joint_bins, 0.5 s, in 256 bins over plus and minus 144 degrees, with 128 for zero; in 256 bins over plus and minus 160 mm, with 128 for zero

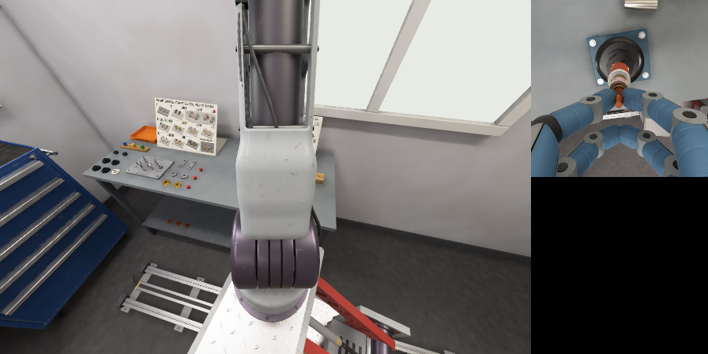R joints 66 24 123 1 32 111, 383 -407 1048, 1 0 -100, -100 -5 -1, 2, tips 18 -9 146, 18 9 146, -18 5 145, -18 -5 145. Torso joints 545. Base. Camera 160 117 1518, 28 -63 -72, -91 -41 0

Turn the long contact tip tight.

128 128 128 128 128 138 0 128 128 128 128 128 128 128 128 128 128 128 128 128 128 128 128
